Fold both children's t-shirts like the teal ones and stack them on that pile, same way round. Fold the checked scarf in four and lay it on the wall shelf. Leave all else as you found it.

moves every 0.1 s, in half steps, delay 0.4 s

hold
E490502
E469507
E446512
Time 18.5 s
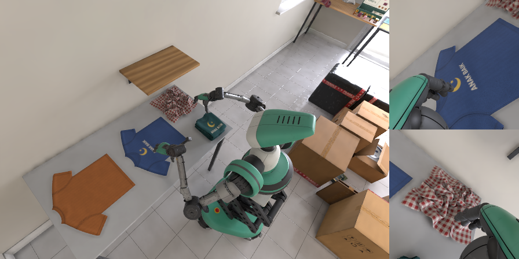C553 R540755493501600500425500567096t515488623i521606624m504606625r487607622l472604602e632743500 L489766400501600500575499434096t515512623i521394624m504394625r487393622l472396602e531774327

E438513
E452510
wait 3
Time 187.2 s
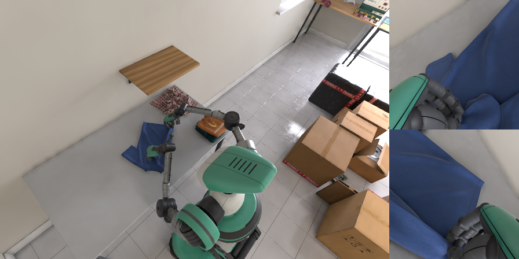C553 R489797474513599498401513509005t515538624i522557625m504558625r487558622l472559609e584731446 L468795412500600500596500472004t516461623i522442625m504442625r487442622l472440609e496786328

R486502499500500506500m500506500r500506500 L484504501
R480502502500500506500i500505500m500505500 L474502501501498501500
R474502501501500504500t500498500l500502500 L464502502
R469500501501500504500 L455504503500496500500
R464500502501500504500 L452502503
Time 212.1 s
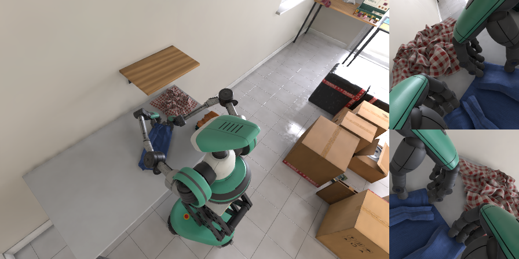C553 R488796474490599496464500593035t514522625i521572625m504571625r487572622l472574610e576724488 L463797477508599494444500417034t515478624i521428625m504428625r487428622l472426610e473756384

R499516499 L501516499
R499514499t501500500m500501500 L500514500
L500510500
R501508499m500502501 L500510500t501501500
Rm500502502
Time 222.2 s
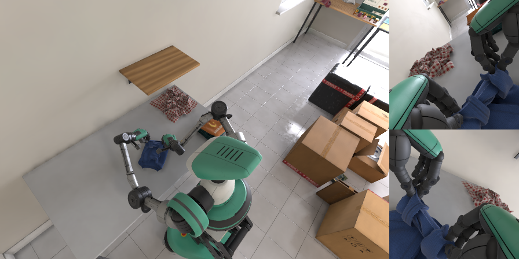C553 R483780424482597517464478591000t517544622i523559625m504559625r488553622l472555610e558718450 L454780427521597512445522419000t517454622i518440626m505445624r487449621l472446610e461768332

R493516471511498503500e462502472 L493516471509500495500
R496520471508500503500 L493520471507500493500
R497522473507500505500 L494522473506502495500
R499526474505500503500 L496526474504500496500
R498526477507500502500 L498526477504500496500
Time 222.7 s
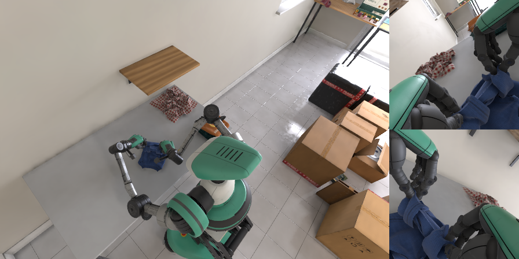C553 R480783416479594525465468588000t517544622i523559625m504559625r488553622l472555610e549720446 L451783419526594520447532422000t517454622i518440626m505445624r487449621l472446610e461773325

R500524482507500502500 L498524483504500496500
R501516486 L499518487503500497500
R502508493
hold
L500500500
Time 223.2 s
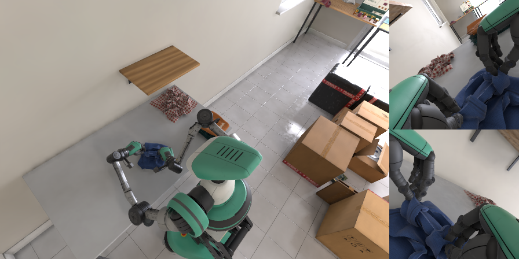C553 R479789409476592532466461586000t517545622i523559625m504559625r488553622l472555610e540724439 L450789412530592526448539424000t517454622i518440626m505445624r487449621l472446610e463779317

hold
hold
L500500500499500501500
R500500500496500498500t502523488i497483493m501492496 L500500500497500503500t501481490i502518493m500505498r500498500l500499500
R500500500492500497500t501515493i497487495m501494497r500501500l500501500 L501500499496500504500t499497498i502509497m499500500r500494500l500495500
R499500499492500497500t499501499i498495498m500498499r500505500l500505500 L501500499494500505500t498509502i502503499m500497501r500493500
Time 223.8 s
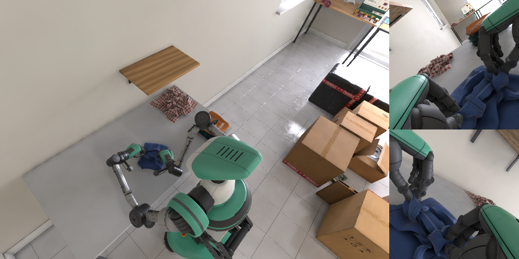C553 R479792407475591533466460585000t517545622i523559625m504559625r488553622l472555610e538726437 L450792411531591527449540424000t517454622i518440626m505445624r487449621l472446610e464780316

R499500496492500497500t498488502i499503500m500503500r500508500l500508500 L502500496493500507500t497516502i501497499m500492501r500492500l500492500
R499500496492500497500t499488502i500502500m500501500l500506499 L500500494491500505500t497512502i501500499m500495501r500496500l500496500
R499500496490500495500t499482503i500509501m500508501r500509500l501507500 L500500494491500505500t498513501i501494500m500493500r500493500l500493500
R497502494489500497500t500493501i500503500m500503500r500504500l500504500 L500500494491500505500t500503500i500498500m500498500r500497500l500496500
R499502493489500497500t500492500i500507500m500507500r500507500l500508500 L499502493491500505500t500506500i500492500m500493500r500492500l500492500
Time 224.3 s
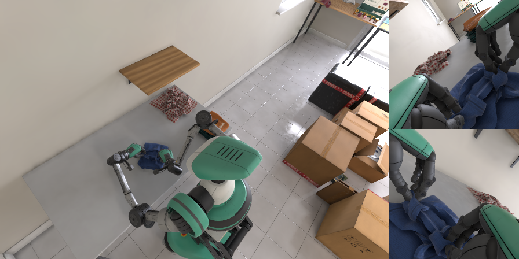C553 R479792407477593529465465587001t516543622i521559625m504559625r488556622l472558610e540726439 L450792410528593523447535423002t517459623i521441626m504443625r487443621l472442609e464779316

R499502493490500495500t500496500i500505500m500505500r500506500l500507500 L500502492491500508500t500505500i500493500m500494500r500493500l500492500
R498502491488500495500e505498506 L500502492488500511500t500505500i500494500
R498504491482500495500e508500506 L500502492484500512500
R498504491479500492500 L502504490482500510500m500499500
R498504489479500492500 L502504487482500510500
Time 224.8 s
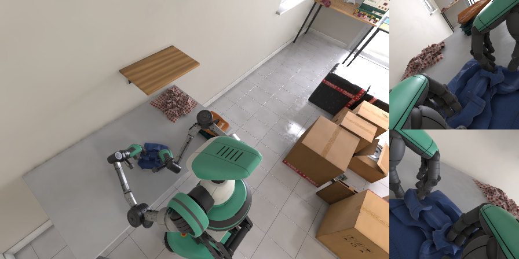C553 R478793405481596519464476590027t515526624i521567625m504568625r488568622l473570609e542727440 L449793408522596515445525420026t515474624i521433625m504433625r487432621l472431610e462778315

R498504486479500492500 L501504486481500512500
R497504481482500492500 L500504482484500512500
R496504471488500495500 L499504472488500508500
R495502461492500497500 L496504463491500505500
R495502456493500498500 L495502456496500504500
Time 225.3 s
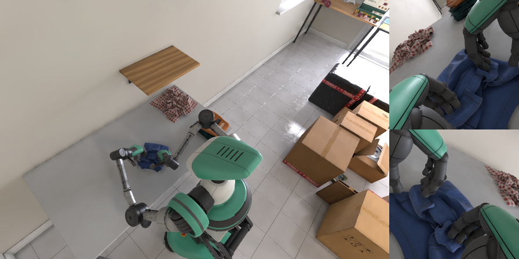C553 R478794402487599503463493593031t515524625i521569625m504570625r488570622l473572609e544728442 L449794405513599500444508418031t515476624i521430625m504430625r487430621l472428610e460775315

R497502455493500498500 L497502455496500504500
R496500466496500498500 L498500464
R497496479t500498500i500502500m500502500r500501500l500502500e485496486 L498496477497500500500t500501500i500498500m500498500r500498500l500498500
R499488487e489488491 L498486489
R500476492504500502500r500502500 L499476493503500497500t500502500i500498500m500498500r500498500l500498500
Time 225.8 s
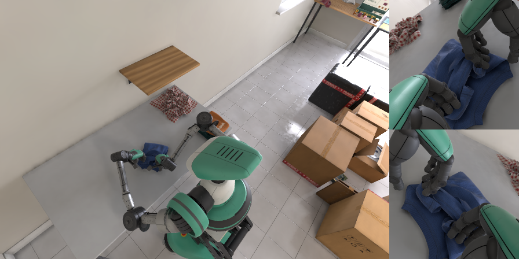C553 R477795392492599492463504593031t515524625i521570626m504570625r488571622l473572609e541731440 L448795395506599492444496417031t515476624i521430625m504430625r487430621l472428610e459774310

R500462494507500502500i500501500m500501500r500502500l500501500 L499462496506500497500
R502454496507500502500t500498500i500502500m500502500r500502500l500502500 L502454496504500496500t500502500i500499500m500499500r500499500l500499500
R501458499504500502500 L501456499504502496500m500499500
R500468500503500503500m500501500 L500468500
R499482501501500501500 L500482500501500499500
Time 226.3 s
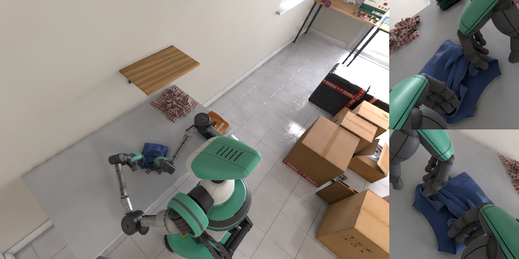C553 R476791387492599493463503593034t515522625i521571626m504572625r488572622l473574609e537730437 L447792390506599492444497417034t515478624i521428625m504428625r487428621l472426610e458774306

R500494500
hold
hold
hold
hold
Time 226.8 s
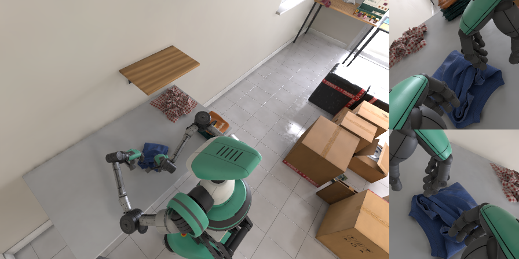C553 R476783387490599496463500593038t515520625i521573626m504573625r488574622l473576609e537726436 L448783390509599494443500418037t514479624i521427625m504427625r487427621l472425610e456772307

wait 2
B498502500
B494509500
B488519500
B483528500
B479534500
B476538500
B476538499
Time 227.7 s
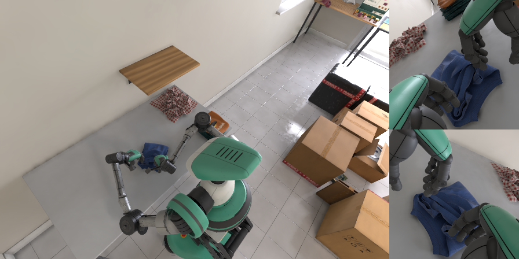C553 R476783385490599496463501593038t515520625i521573626m504573625r488574622l473576609e537726434 L447783388508599494443500418037t514479624i521427625m504427625r487427621l472425610e456772305

B478535499
B481529500
B486522500
B492512500
hold
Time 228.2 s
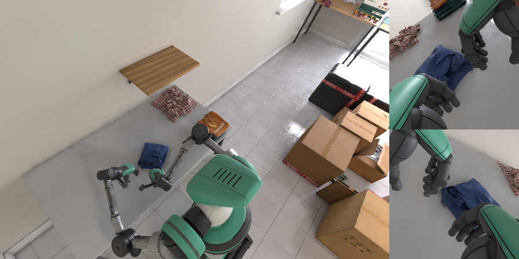C553 R472783362490599496463500593038t515520625i521573626m504573625r488574622l473576609e533726413 L443783365509599495443500418037t514479624i521427625m504427625r487427621l472425610e452772284

hold
hold
hold
hold
hold
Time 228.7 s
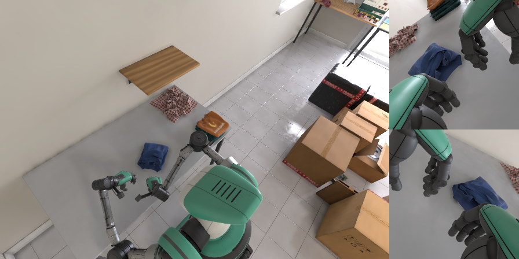C553 R471783353490599496463500593038t515520625i521573626m504573625r488574622l473576609e531726401 L442783356509599494443500418037t514479624i521427625m504427625r487427621l472425610e451772272

hold
hold
R502498511500498500500 L505498512500498500500
R504496523500496500500 L509496525500496500500t501501500i500499500m500499500r500499500l500499500
R508494539500494500500 L511494539501494501500
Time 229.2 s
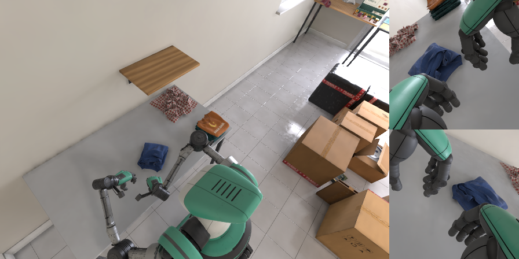C553 R471783352490599496463500593038t515520625i521573626m504573625r488574622l473576609e531726401 L442783356509599494443500418037t514479624i521427625m504427625r487427621l472425610e451772272

R509494551501492499500m500501500r500501500 L514492549501492501500
R510494556501492499500 L516492553501492501500t500501500
R508494554501492499500t500499500i500501500l500501500 L517494555501492501500i500499500r500499500l500499500
R508494554501492499500 L514496555501492501500
R508496554500492500500r500501500e548490529 L513496553501492501500t500501500m500499500
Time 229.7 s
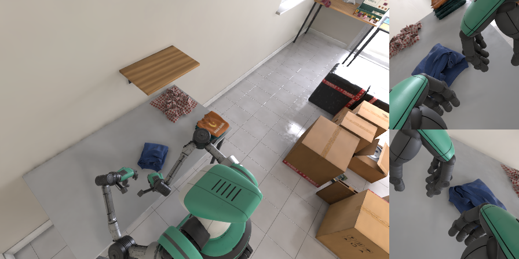C553 R472782359491599496460500592038t515520625i521573626m504573625r488574622l473576609e535725405 L444782362508600495446500416038t515480624i521427625m504426625r487426621l472424610e451772276

R508498554499492499500 L513498553501492501500
R508498554500492497500t501499500i500501500m500501500l500501500 L513498553501492501500r500499500l500499500
R508498554501492499500 L511498554501492501500
R507498553501492499500 L511498554501492501500
R507498553500494500500 L511498554500492503500
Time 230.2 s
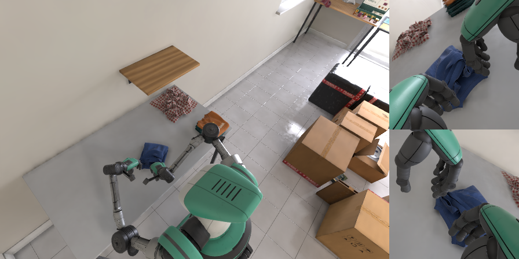C553 R474781374492600496453500588039t514520625i521574626m504574625r487575622l473577609e548724414 L448781377508600496453500412040t515480624i521426625m504426625r487425621l472423610e452770287

R507498556499494499500 L511498554500494503500
R507500558497496497500e542498514 L508500557497496503500
R507502561496500498500e539498511 L508502560
R507504561496500498500e538502509 L507502561497500503500
R505504560495500497500 L508504560496500504500
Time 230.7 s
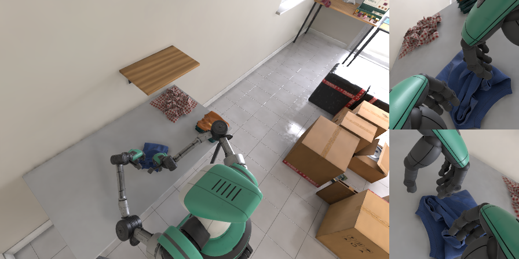C553 R477781391495600495446501584041t515519625i521575626m504575625r487575622l473577609e563724421 L451781394506600496460499408040t515481624i521426625m504425625r487424621l472423610e455766301

R505506557495500497500 L508506557494500503500
R506510551495500497500 L507508553494500503500
R505516544496500496500 L505514547496500504500
R504522540497502497500 L504524540496500504500e523456538
R503538527496502498500 L503540527497500503500e517466525
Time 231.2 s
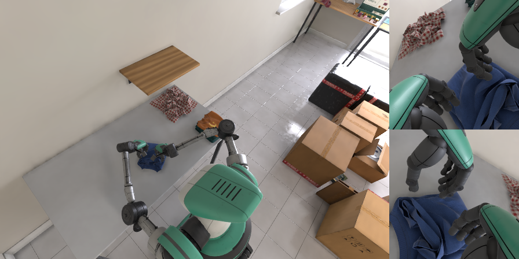C553 R478782406497600491446506584041t515519625i521575626m504575625r487575622l473577609e571724423 L453782408505600492460494408040t515481624i521426625m504425625r487424621l472423610e459758313

R502550514496500498500 L501548513497500503500e512484513
R500542492497500497500 L498542491e491510490
R497528470499500499500 L496530471499498501500
R494514452 L493516453
R493506442499500499500 L493506442499500501500
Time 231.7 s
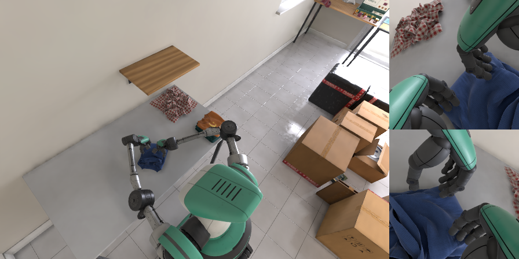C553 R480790416500599486446512584041t515519625i521575626m504575625r487575622l473577609e575728424 L454790419502599486460488409040t515481624i521426625m504425625r487424621l472423610e466746325

R493502439e471496494 L495500440
R493500442 L495500443
R495500443 L495500443
R496500447 L494500446
R495500456i499499500 L495500456
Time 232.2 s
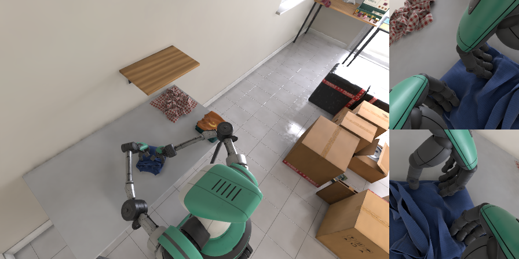C553 R478795405502599485447514583041t515519625i521575626m504575625r487575622l473577609e571730423 L452795408500599485461486409040t515481624i521426625m504425625r487424621l472423610e459754316

R497500467 L497500467
R499500484 L498500483
hold
R500500500
hold
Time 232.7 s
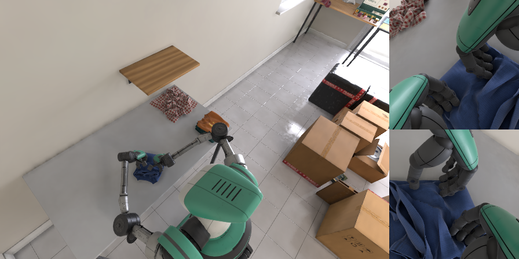C553 R477796391501599485447513583041t515519625i521575626m504575625r487575622l473577609e563730421 L451796394501599485461486409040t515481624i521426625m504425625r487424621l472423610e452761301

Ri501500499
hold
hold
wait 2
Ri500500501
hold
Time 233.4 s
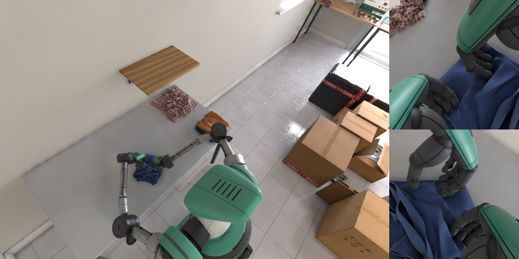C553 R477796390502599485447514583041t515519625i521575625m504575625r487575622l473577609e562731421 L451796393501599485461486409040t515481624i521426625m504425625r487424621l472423610e451761299

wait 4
R501488499501502501500t500499500m500501500r500501500l500501500 L500488500501500499500t500501500i500499500
R500476497505504503500t500497500i500502500m500502500r500502500l500502500 L497476500506502497500m500499500r500499500l500499500
R499466496508506506500e492478497 L495464497510502496500
R499464493511510506500i500502500r500502500l500502500 L493462493512502495500t500502500i500499500m500498500l500499500
R498472489511512506500t500498500i500503500m500502500r500503500l500503500 L492472488513502494500m500499500
R495484480511512506500 L492484483513502494500i500498500m500499500r500499500l500499500
R493492468511512506500t500497500i500504500m500504500r500504500l500503500 L487494471510502493500
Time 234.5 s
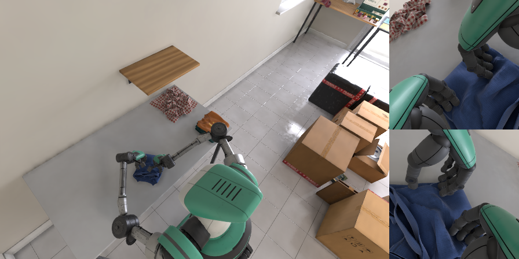C553 R477792390500599487448511585044t515517625i521576626m504576625r487576622l473579610e562730421 L451792393502599487460489409042t515481624i521425625m504425625r487424621l472422610e451761299

R490496456511514506500t500498500i500502500m500502500r500502500l500501500 L484496464509504495500t500501500m500499500l501498500
R490498450511514506500t500496500i500504500m500504500r500504500l500503500 L482498459507504493500
R491498451510514505500t500498500i500501500m500502500r500501500l500502500 L484498461509504492500r500499500
R492500464507512505500t500496500i500503500m500503500r500503500l500503500 L487500471509502495500
R494506478505508503500 L492506483506502497500
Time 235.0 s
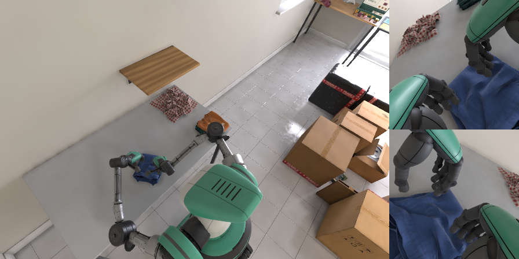C553 R475787384492600499459497591051t515514625i521580626m504580625r487581622l472583610e552726417 L448787388508600499457503410045t515483624i521423625m504423625r487423621l472421610e449764290

R498520489e482504486 L496522490
R499534496e490510492 L497536494
R500534497500500500500e493514495 L497536497
R500528497 L499530499
R500514500 L500516500
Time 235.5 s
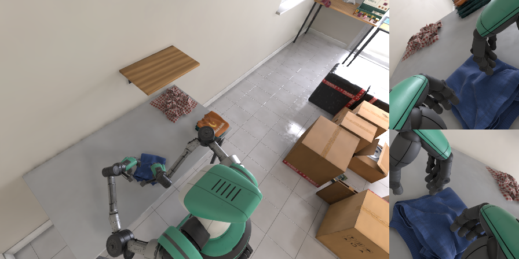C553 R473788375488599506468490594058t515510625i521583626m504583625r487584622l472586610e543728411 L445788381512599505456510411046t515484624i521423625m504423625r487422621l473419610e448766283

hold
hold
hold
hold
R500500500
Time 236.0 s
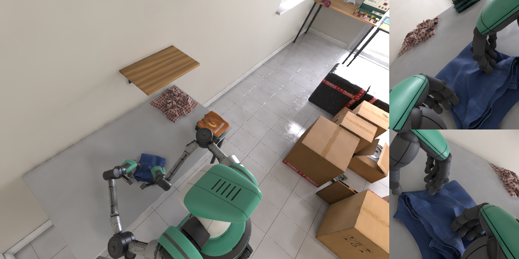C553 R472795375488599507468490594059t515510625i521584626m504583625r487584622l472586610e541731410 L444795381512599505456510411046t515484624i521423625m504423625r487422621l473419610e449769281

R501500501 L504498502
R500502506 L511500506
R500504508 L514504509501498499500
R501510504 L510510508
R500510500 L503510503500500500500
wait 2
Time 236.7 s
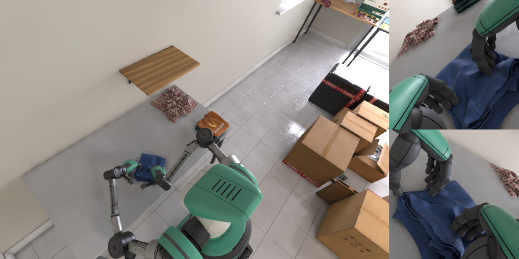C553 R472795375488599507468490594059t515510625i521584626m504583625r487584622l472586610e541731410 L445795381512599505456510411046t515484624i521423625m504423625r487422621l473419610e450769281

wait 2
R501502499
R500506500 L501504501
R500508500 L501510501
R500510500 L503512500
R500510500 L501512499
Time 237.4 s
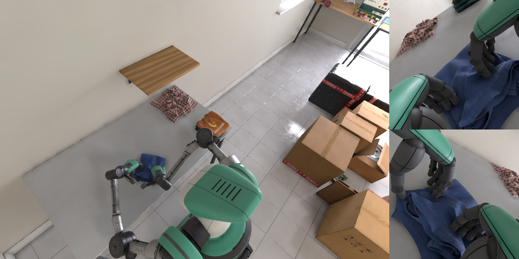C553 R472796376488599507468490594059t515510625i521584626m504583625r487584622l472586610e541731411 L446797382513599505456511411046t515484624i521423625m504423625r487422621l473419610e450770281

R499510501i499500500 L501510499
L500508500
R500504500500500500500m501501500 L501508501
R500506500 L501508501i499500500
Lm500499500
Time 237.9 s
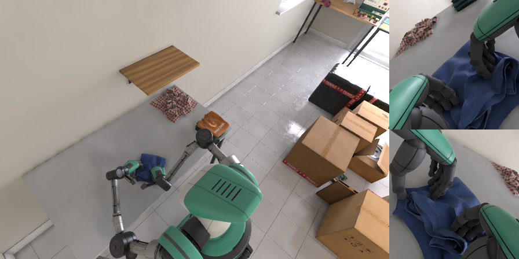C553 R472799376488599507468490594059t515510625i521584626m504584625r487584622l472586610e541733410 L447799382513599506456511411046t515484624i521423625m504423625r487422621l473419610e451771281

L500508500i499499500
hold
Rm500500501
Ri500501499 Lt500501501m501499501
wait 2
Rt501500500 Li501500500
R499508501 Lm500499501
Ri500500501
Rt501500500
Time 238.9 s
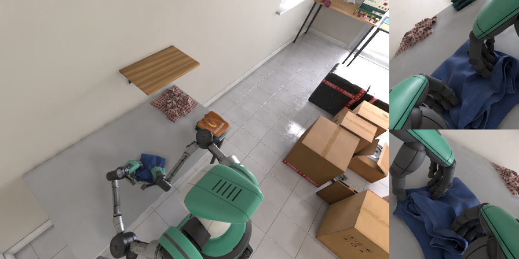C553 R472799376488599508468489594059t515510624i521584625m504584625r487584622l472586610e541733410 L447800382512599506456511411046t515484625i521422625m504422625r487422621l473419610e451771281

L500510500t501501500
Rt501502500i500497500m500498500r500498500l500498500 Lt500499499i500502500m500501500r501502500l500501500
Rt501508500i500496500r500494500l500494500 Lt500494499r501506500l500506500
R501506501t501516499i500492500m500496500 Lt501489498i499505499m500503499
Rt501522497i500489499m500494499r500495500 Lt501485498i499507499m500504499r500504500
R500506500t501519496i500488498m500492499r500495500l500496500 Lt501485497i499508499m500505499r500502500l500503500
Rt500510498i500490499m500492500r500493500l500494500 Lt501487497i500508499m500506500r500502500l500503500
R500506497t500502500r500493500l500494500 Li500507499m500506500r500504500l500504500
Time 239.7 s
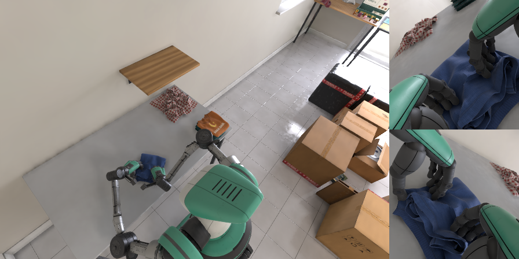C553 R472799376488599508468489594055t515513624i521582625m504583625r487581622l472582610e541733410 L447800382512599506456511411043t515481624i521423625m504423625r488426621l473423610e451771281

R500508497t499495502i500498501m500497501r500497500l500497500 L500508500t500496500r500504500l500504500
Rt499489503i500503501m500501501r500501500l500502500 Lt499502501i500503500r500504500l500504500
Rt499486502i500505501m500502501r500504500l500505500 Lt499504502i500501501m500502501r500503500l500503500
Ri500505500 L499510499t499505502i500500501r500503500l500503500
R500508500t500491500i500505500m500502500r500503500 Lt499505502
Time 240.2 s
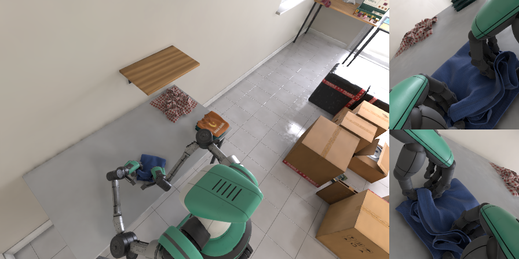C553 R472799376488599508468488594026t516532622i521571625m504574624r487573622l472574610e541733410 L447800383513599506456511411018t517464621i521432624m504429624r488431621l473429610e451771281

Rt500493500i500505500m500502500r500502500 L499510499m500502501r500502500l500502500
Rt500493501m500501501 Lt499503501m500503501r500502500
Rt500498501i500500501m500499501r500498500l500499500
R500506500t500503500i500499500m500500501r500495500l500495500 Lt500503500i500499500m500502500r500499500l500499500
Rt500512498i500494499m500498499r500495500 Lt500505500i500498500m500500501r500495500l500496500
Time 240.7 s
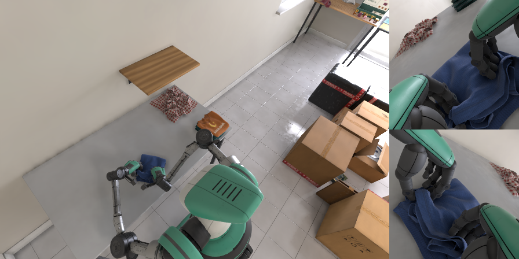C553 R472799376488599508468489594041t515520624i521575625m504576625r487577622l472579610e541733410 L447800383513599507456512411022t516469623i521433625m504430624r488435621l473433610e451772281

Rt501520496i500490498m500495499r500495500l500495500 Lt500506500i500497500m500499500r500493500l500494500
R500508500t501520495i499489498m500494499 Lt499504501i500499501m500502501r500497500l500497500
Rt502518494i499488498m500493499r500496500l500497500 Lt500498500m500500501r500503500l500503500
Rt501508498m500494500r500495500l500496500 L499508499t500493499i500503500m500502500
Rt500499501i500496500m500496500r500495500l500495500 Lt501487497i500505498m500503499
R501508499t499494503i500498501m500498501r500495500l500495500 L499510499t501487497i500506498m500504499r500502500
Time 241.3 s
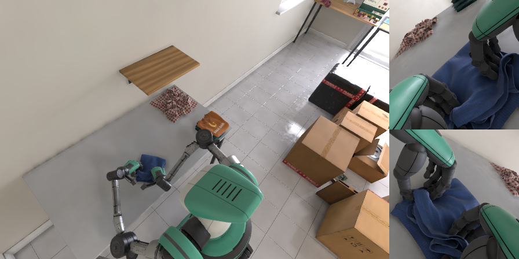C553 R472799376488599508468489594020t516536621i521568624m504573624r488572622l472573610e541733410 L447800383513599507456512411027t516473624i521432625m504430625r488431621l473429610e451772281

Rt499493503i500499501r500496500l500496500 Lt501488496i500507498m500505499l500501499
Rt499496502r500496500 Lt500488496i500507498m500505499
Rt500500501i500498500m500498501r500496500l501498500 Lt501484494i500511497m500506499r500501500l500502500
Rt500503499i500497499m500497500l501498500 L499510499t501482493i499512497m500507499r500501500
Rt501511496i500493498m500495499r500496499 Lt502481491i499514496m500507499r500502500l500502500
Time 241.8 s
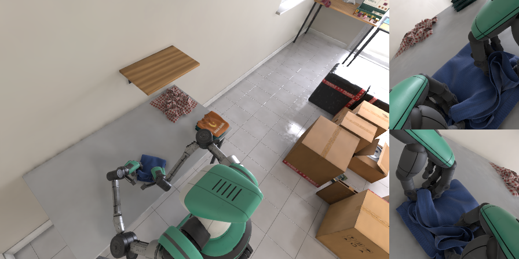C553 R472799376488599508468488594013t516538621i521564624m504568624r488567622l472567610e541733410 L447800383513599506456511411013t517462622i521436624m504432624r488436621l473433610e451772281

Rt501515495i500491498m500494499r500496499l500498500 Lt502481490i499516495m500507498r500503500l500502500
R501508499t502522491i500487496m500492498 Lt502480489i499517494m500507498l500503500
Rt502520490i499486495 Lt502480490r500502500
Rt502521489i499484494m500492498r500497500l500498500 Lt502480490m500507499r500502500
Rt502521489r500496500 Lt502479489i500518494l500501500
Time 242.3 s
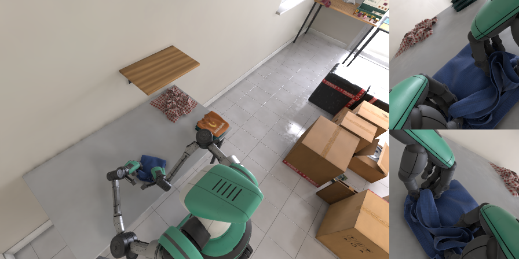C553 R472799376488599508468488594006t516541621i521561624m504564624r488563622l473564610e541733410 L447800383513599507456512411005t517457620i521436624m504437623r488438621l473436609e451772281

Rl500498500
Rt503522489i500483494m501492498l500498500 Lm501507498r500501500l500501500
Rr500497500 Lt502478489i499518494
Ri499482494 Lr500501500
Rt502523488m500492497r500497500l500498500 L497510497i499519494l500501500
Lm500508498r500501500
Rt502524488i499481493m500492497r500497499 Lt502477488r500501500l500501500
Li500520493m500508497r500502500l500501500
Rr500497499 Ll500501500
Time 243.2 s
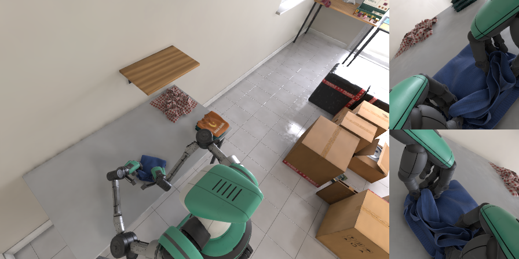C553 R472799377488599508468488594003t517543621i521561625m504561624r487559622l472559610e541733410 L447800383513599507456512411004t517457621i520437625m505439624r488441622l472440609e451772281

Rm500491497l500499500 Lt502476488m500508497
Rt502525487r500497500
hold
R501508499 L496508498l500501500
R501504499i499480493 L496504498t502475487i499520493
R501496499 L496496498r500501500
R501486499i499480492m501491497l500499500 L493484498m500508497
R503476500t502526487i498480492r500497499 L494474500497500500500i498521492
R504470502499500499500 L496468501r500501500l500501500
R504468502m500491496l500499500 L496466504499500501500t502475487m501508497
